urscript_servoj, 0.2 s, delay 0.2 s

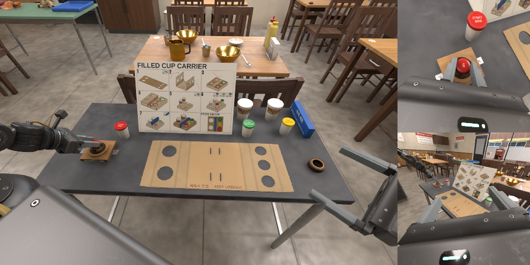R joints 33 56 -32 142 -28 -5 -119, 415 -110 287, 35 93 -7, 91 -32 28, 110. L joints 65 109 -106 111 -8 3 -101, 354 617 63, 67 -12 -73, -17 -99 0, 31. Torso joints 705. Base. Head 27 46. Camera 122 37 602, 62 32 -72, 45 -89 0
servoj([0.5681, 0.9810, -0.5666, 2.4840, -0.4956, -0.0887, -2.0746]) # right
rq_move(0) # right
servoj([1.1409, 1.8965, -1.8419, 1.9398, -0.1472, 0.0498, -1.7690]) # left
rq_move(182) # left
set_torso([0.705])
set_base([0.000, 0.000, 0.0000])
set_head([0.4721, 0.8016])

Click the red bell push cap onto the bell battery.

servoj([1.1395, 1.8886, -1.8450, 1.9349, -0.1444, 0.0499, -1.7689]) # left
rq_move(255) # left
set_base([0.000, 0.000, 0.0004])
